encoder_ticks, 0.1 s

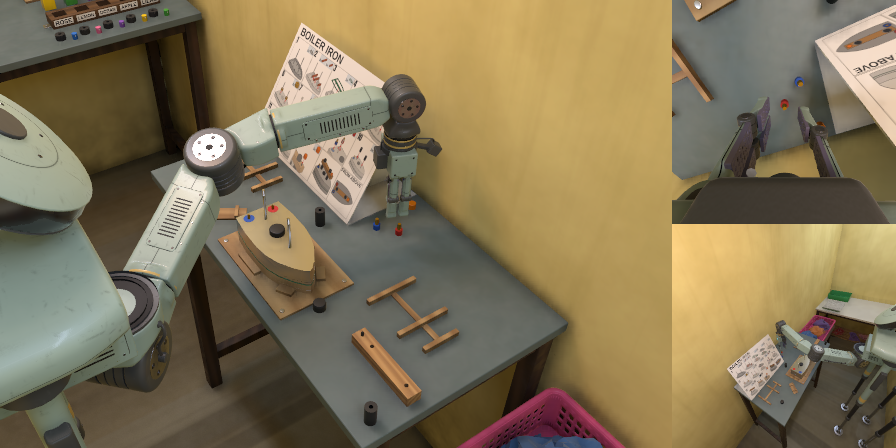R joints -45 108 90 63 74 98 2, 839 129 94, -1 0 -100, 37 93 0, 36. Torso joints 604. Base. Camera 122 -726 1023, 41 62 -67, 83 -55 0
1540,3272,3072,2767,2890,3167,2074,36,604,0,0,2048

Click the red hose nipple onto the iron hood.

1559,3251,3089,2750,2908,3141,2049,36,604,0,0,2048
